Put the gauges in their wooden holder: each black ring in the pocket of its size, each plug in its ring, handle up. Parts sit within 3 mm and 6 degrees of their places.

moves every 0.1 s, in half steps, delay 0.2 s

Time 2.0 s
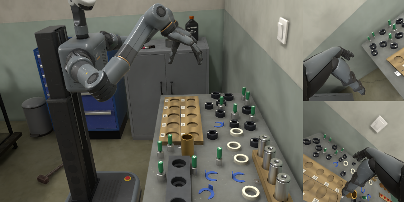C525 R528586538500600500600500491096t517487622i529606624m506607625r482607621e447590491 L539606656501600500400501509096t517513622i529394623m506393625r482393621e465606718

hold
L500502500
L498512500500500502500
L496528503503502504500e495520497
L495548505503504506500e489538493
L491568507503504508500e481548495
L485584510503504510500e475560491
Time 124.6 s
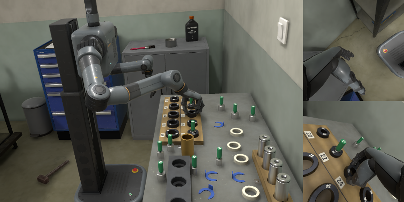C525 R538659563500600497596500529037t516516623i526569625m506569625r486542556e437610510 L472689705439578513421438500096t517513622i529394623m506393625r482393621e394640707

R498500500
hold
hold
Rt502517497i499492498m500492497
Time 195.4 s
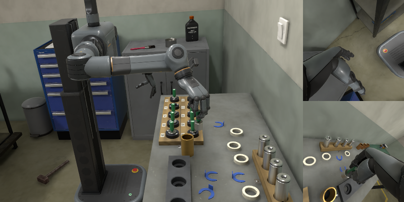C525 R535616479500600500557500418008t517532623i524557624m506556625r487542557e429574502 L472689705439578513422438500096t517513622i529394623m506393625r482393621e394640707

R509494539502484500500
R505502523502490500500
R501502510
hold
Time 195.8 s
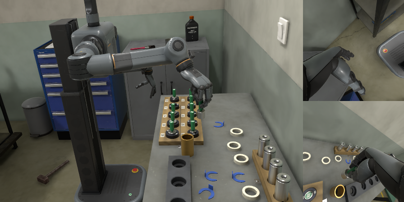C525 R538613491501600500570499429008t517532623i524557624m506556625r487542557e429574502 L472689705439578513421438500096t517513622i529394623m506393625r482393621e394640707

R498498500
hold
R500496502
R501490510500494500500
R503484522500488500500
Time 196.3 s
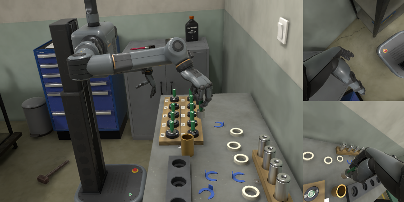C525 R539613492501600500572499430008t517532623i524557624m506556625r487542557e429574502 L472689705439578513421438500096t517513622i529394623m506393625r482393621e394640707

R506484542500478500500
R509492561500468500500
R510500571500464498500e498496500
R508506574500462498500e498496500
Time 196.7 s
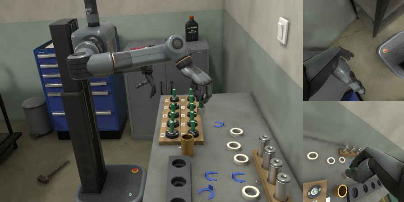C525 R539611497501600500578500437008t517532623i524557624m506556625r487542557e429573502 L472689705439578513421438500096t517513622i529394623m506393625r482393621e394640707

R504512572500462500500
R502516572500462500500i499489496m500485492r500501500
R500518571500462500500
R497518569500462500500
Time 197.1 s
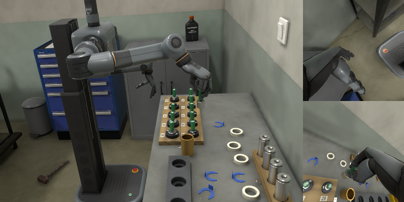C525 R541612513501600499592499461008t517532623i524557624m506556625r487542557e429573502 L472689705439578513421438500096t517513622i529394623m506393625r482393621e394640707

R496518569502462498500
R494518570502462498500
R491518568502462500500
R489520568500462500500
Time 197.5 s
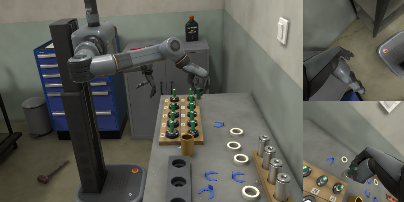C525 R541617528502600499599498489008t517532623i524558624m506556625r486543557e429576502 L472689705439578513422438500096t517513622i529394623m506393625r482393621e394640707

R487520568500462500500
R485518565502462500500
R481518565502462498500
R479518566500464498500
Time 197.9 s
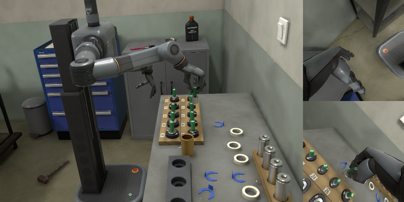C525 R539621543502600500598498518008t517532623i524558624m506556625r486543557e431580502 L472689705439578513421438500096t517513622i529394623m506393625r482393621e394640707

R475520566500462500500
R475520564502462500500
R471520565502462500500
R469520565502462500500
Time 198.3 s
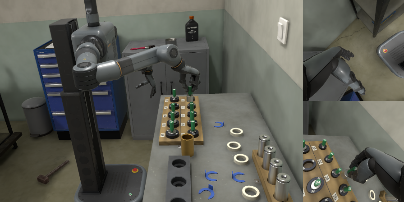C525 R534626557503600500589497545008t517532623i524558624m506556625r486543557e432584502 L472689705439578513421438500096t517513622i529394623m506393625r482393621e394640707

R466522563502462500500
R464526562500462500500
R462530560500462500500
R464532558502464500500
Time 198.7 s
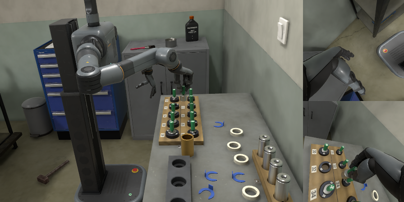C525 R528631571503600502573496569008t517532623i524558624m506556625r486543557e435589503 L472689705439578513421438500096t517513622i529394623m506393625r482393621e394640707

R466532549502470500500
R471532538502476500500
R481526525500484500500
R490520514500492500500
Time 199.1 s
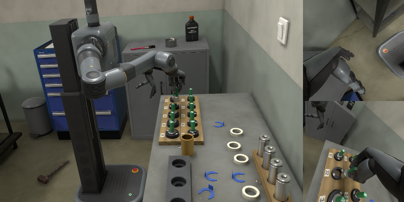C525 R520638583503600503552496585008t517532623i524558624m506556625r486543557e437594505 L472689705439578513421438500096t517513622i529394623m506393625r482393621e394640707

R497510505
Rt501523491m500484491
hold
hold
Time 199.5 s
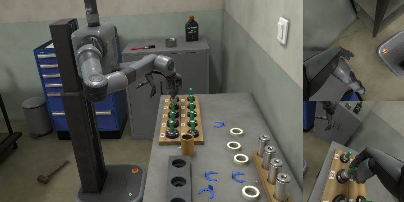C525 R517643587503600503545496589008t517532623i524558624m506556625r486543557e438597506 L472689705439578513421438500096t517513622i529394623m506393625r482393621e394640707

R498500500501500496500
R496504503501500492500
R496508503
R498512500
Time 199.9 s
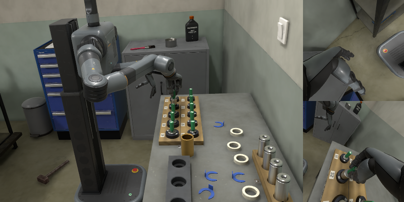C525 R517643587504600504545495589008t517532623i524557624m506556625r486543557e437597505 L472689705439578513422438500096t517513622i529394623m506393625r482393621e394640707

R500516500
R500518500
R498520500
R498526500
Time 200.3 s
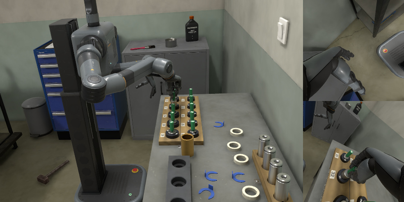C525 R517646587506600504545494589008t517532623i524557624m506556625r486543557e436599505 L472689705439578513421438500096t517513622i529394623m506393625r482393621e394640707

R500530498
R500530498
R500526498
R498520498
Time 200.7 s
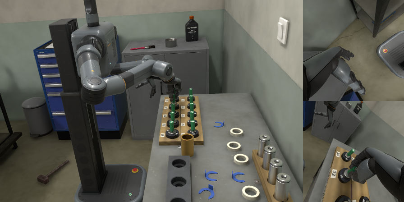C525 R517649587507600504545493589008t517532623i524557624m506556624r486543557e436600506 L472689705439578513421438500096t517513622i529394623m506393625r482393621e394640707

hold
hold
R498506498t501518494i499492497m500488493
R498500498t500506498i500497499m500496498
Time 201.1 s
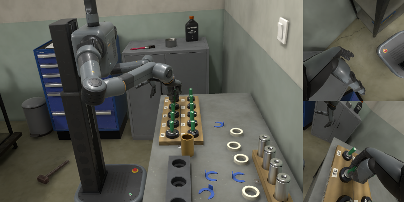C525 R517652587507600504545493589008t517532623i524557624m506556624r486543557e436601506 L472689705439578513421438500096t517513622i529394623m506393625r482393621e394640707

Rt500499500i500501500m500501500
R498498500t500499500i500501500
R498484500t500498500i500502500m500501500
R500468502t500498500i500502500m500502500
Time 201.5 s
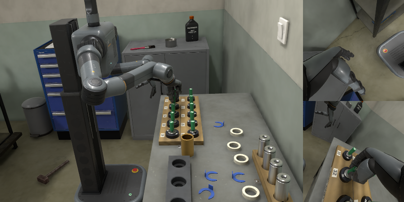C525 R517651587506600504545494589011t517531623i525559624m506558625r486543557e436601506 L472689705439578513422438500096t517513622i529394623m506393625r482393621e394640707

R508442511t500495500i501506500m500507499r500499501
R515424524t500490500i501511500m500514499r500499505
R526420543498500500500t500489500i501513500m500514499r500497506
R531426560498498502500t500494500m500509500r500498507
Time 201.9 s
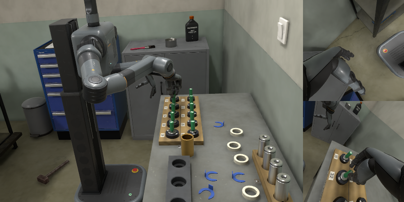C525 R518642589506600504545494589020t517527623i525563624m506563624r487542557e437599506 L472689705439578513421438500096t517513622i529394623m506393625r482393621e394640707

R527434577499498504500r500499505
R518442586498498502500
R501454591498498502500r500500502
R480460592498498502500r500500501
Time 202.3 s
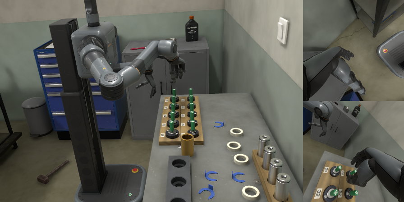C525 R523627603504600503544496589039t517519623i526574624m506574624r487540565e453599511 L472689705439578513421438500096t517513622i529394623m506393625r482393621e394640707

R461468584498498502500
R448478574498498502500
R446486560
R451494543500500502500
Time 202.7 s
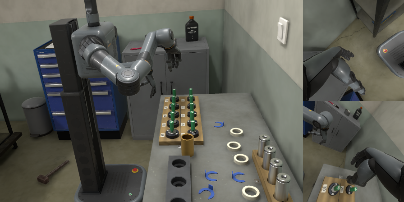C525 R518619622502600501543499590039t517519623i526575624m506574624r487540566e469600522 L472689706439578513421438500096t517513622i529394623m506393625r482393621e394640707

R465502525
R480504513
R491504505500498500500
hold
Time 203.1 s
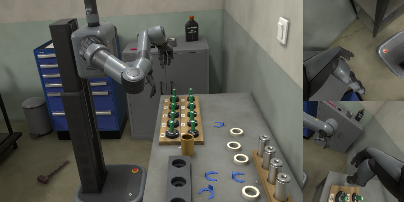C525 R509618630501600500543500590039t517519623i526575624m506574624r487540566e473601526 L472689705439578513421438500096t517513622i529394623m506393625r482393621e394640707

hold
hold
hold
hold
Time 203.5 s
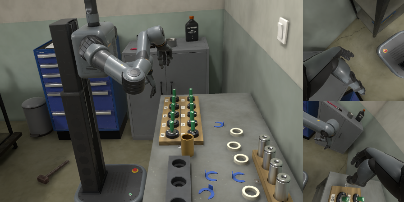C525 R508618631501600500542500591039t517519623i526575624m506574624r487540566e473601527 L472689705439578513421438500096t517513622i529394623m506393625r482393621e394640707

hold
hold
hold
hold
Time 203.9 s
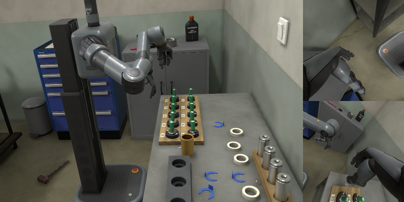C525 R508618630501600500542500591039t517519623i526575624m506574624r487540566e473601527 L472689705439578513421438500096t517513622i529394623m506393625r482393621e394640707

hold
hold
hold
hold
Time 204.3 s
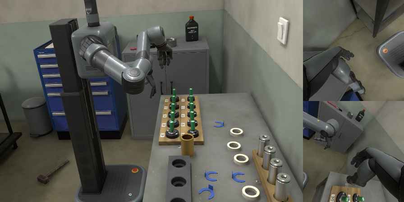C525 R508618630501600500542500591039t517519623i526575624m506574624r487540566e473601527 L472689705439578513421438500096t517513622i529394623m506393625r482393621e394640707

done
